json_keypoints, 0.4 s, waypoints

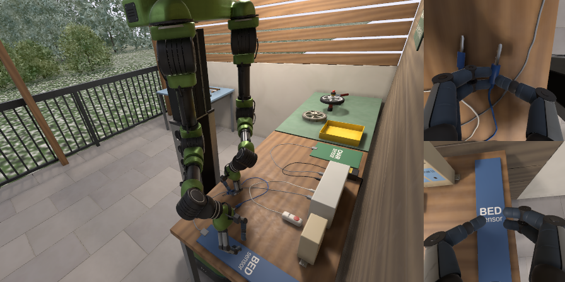R 413 -380 926, 59 -1 -81, -2 -100 0, 26, tips 0 -22 129, 12 21 131, -12 21 131. L 193 -124 836, -2 -23 -97, -99 17 -2, 4, tips 0 10 126, 12 -12 130, -12 -12 130. Base. Camera 634 -726 1574, -57 65 -50, 78 61 -9
{"right": {"points": [342.2, -378.3, 1022.7, 413.6, -356.7, 926.0, 412.7, -402.6, 926.0], "thumb": [0.0, -21.7, 129.3], "index": [11.5, 21.3, 130.6], "middle": [-11.5, 21.3, 130.9]}, "left": {"points": [194.4, -96.7, 953.2, 180.5, -122.4, 836.2, 204.6, -126.5, 836.8], "thumb": [0.0, 9.5, 126.0], "index": [11.5, -12.2, 130.2], "middle": [-11.5, -11.9, 130.1]}, "base": [0.0, 0.0, 0.000]}

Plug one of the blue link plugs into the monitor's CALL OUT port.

{"right": {"points": [342.2, -377.6, 1023.0, 413.6, -356.0, 926.2, 412.7, -402.2, 926.2], "thumb": [0.0, -22.3, 128.9], "index": [11.5, 22.1, 130.5], "middle": [-11.5, 22.1, 130.6]}, "left": {"points": [246.4, -46.7, 987.2, 256.8, -92.5, 876.4, 275.5, -85.5, 877.0], "thumb": [0.0, -6.5, 114.5], "index": [11.5, 4.3, 120.7], "middle": [-11.5, 3.6, 120.6]}}
